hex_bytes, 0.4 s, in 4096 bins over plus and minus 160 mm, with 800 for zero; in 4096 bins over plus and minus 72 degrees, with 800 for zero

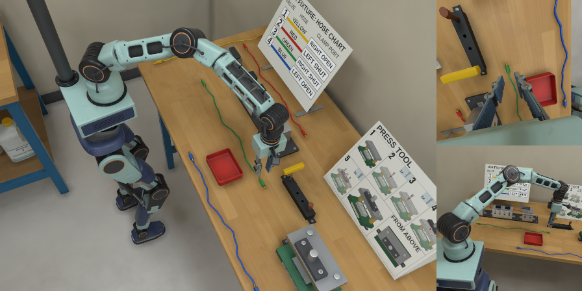R 168 1215 767, -2 100 -1, -91 -2 -41, 30. Camera 1319, 1 81 58, 100 -1 0

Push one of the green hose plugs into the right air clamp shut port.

7F97F59B18037FB803C8E
